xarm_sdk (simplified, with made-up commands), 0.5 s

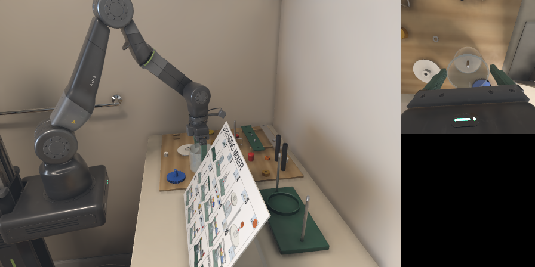R 527 48 81, 0 0 -100, 0 -100 0, 105. Base. Camera 332 -893 632, 19 88 -44, 97 -23 -5
arm.set_servo_cartesian([527.4, 48.1, 80.6, 179.8, -0.1, 0.0])
arm.set_gripper_position(811)
base.move(0.0, 0.0, 0.0)

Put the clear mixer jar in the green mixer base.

arm.set_servo_cartesian([528.1, 48.1, 80.3, 179.9, -0.1, 0.0])
arm.set_gripper_position(665)
base.move(-0.2, 0.0, 0.0)
